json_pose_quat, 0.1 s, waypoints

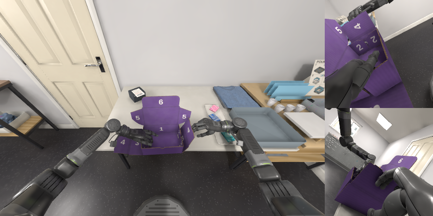R 443 -190 882, 3 72 -70, 3 70 72, 52, tips 15 13 124, 23 80 125, 6 81 125, -10 41 66, -21 39 60. L 414 115 791, -13 -22 -97, -16 97 -20, 0, tips 56 -104 74, 21 -84 125, 4 -93 125, -18 -143 99, -40 -121 88. Base. Head 0 41. Camera 87 -1 1409, 73 0 -68, 0 -100 0
{"right": {"position": [0.443, -0.190, 0.882], "rotation": [0.010, 0.018, 0.921, 0.390], "gripper": 0.052, "thumb": [0.015, 0.013, 0.124], "index": [0.023, 0.080, 0.125], "middle": [0.006, 0.081, 0.125], "ring": [-0.010, 0.041, 0.066], "little": [-0.021, 0.039, 0.060]}, "left": {"position": [0.414, 0.115, 0.791], "rotation": [0.072, 0.071, -0.989, 0.107], "gripper": 0.000, "thumb": [0.056, -0.104, 0.074], "index": [0.021, -0.084, 0.125], "middle": [0.004, -0.093, 0.125], "ring": [-0.018, -0.143, 0.099], "little": [-0.040, -0.121, 0.088]}, "base": [0.000, 0.000, 0.000], "head": [0.001, 0.721]}

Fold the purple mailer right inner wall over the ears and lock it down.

{"right": {"position": [0.444, -0.156, 0.888], "rotation": [0.007, 0.013, 0.921, 0.389], "middle": [0.007, 0.081, 0.125]}, "left": {"position": [0.412, 0.116, 0.784], "rotation": [0.082, 0.076, -0.988, 0.103], "thumb": [0.056, -0.104, 0.075], "middle": [0.004, -0.094, 0.125], "ring": [-0.017, -0.143, 0.100]}, "base": [0.000, 0.000, 0.001], "head": [-0.003, 0.720]}
